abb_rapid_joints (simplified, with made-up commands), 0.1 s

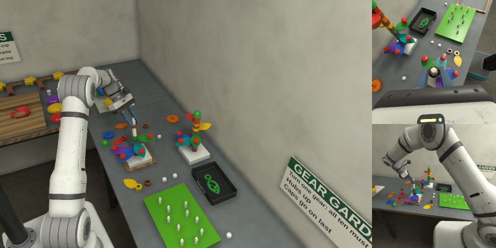R joints -57 42 78 -30 83 -48, 463 410 228, 24 -54 -81, -92 -40 0, 29. Torso joints 516. Base. Camera 65 -543 1037, 46 63 -62, 83 -56 4
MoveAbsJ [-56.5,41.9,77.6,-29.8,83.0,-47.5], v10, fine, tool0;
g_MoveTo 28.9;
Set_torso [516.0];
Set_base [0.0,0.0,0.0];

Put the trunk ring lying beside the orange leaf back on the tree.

MoveAbsJ [-56.6,44.6,79.3,-30.1,79.1,-45.3], v300, fine, tool0;
g_MoveTo 0.0;
Set_base [0.2,0.0,0.0];
